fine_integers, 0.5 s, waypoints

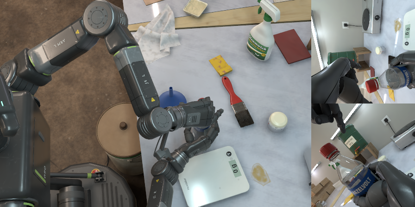R 573 118 113, 26 96 -9, 95 -25 17, 51, tips 16 18 124, 21 85 125, 4 83 125, -12 82 122, -27 83 109. L 562 87 262, 25 70 -67, -94 34 0, 72, tips 15 12 123, 15 -106 124, 6 -44 75, -10 -41 66, -21 -39 60. Camera 427 -381 1231, 0 46 -89, 99 -13 -7
57269,11771,11279,-14033,-12805,-14713,5109,1592,1796,12406,2141,8495,12482,385,8316,12520,-1152,8240,12177,-2732,8310,10890,56183,8733,26231,-13692,19503,6102,7190,1479,1211,12302,1539,-10576,12367,635,-4382,7461,-979,-4067,6635,-2143,-3880,5975

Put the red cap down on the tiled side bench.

57275,11773,11229,-14045,-12818,-14702,3656,1953,7502,9505,2028,5102,11801,515,6472,12068,-1040,7107,12005,-2760,8069,10931,55484,10088,25869,-7248,22093,3223,4186,1501,-939,12486,1466,-8517,12579,601,-4379,7526,-984,-4072,6580,-2120,-3876,5980
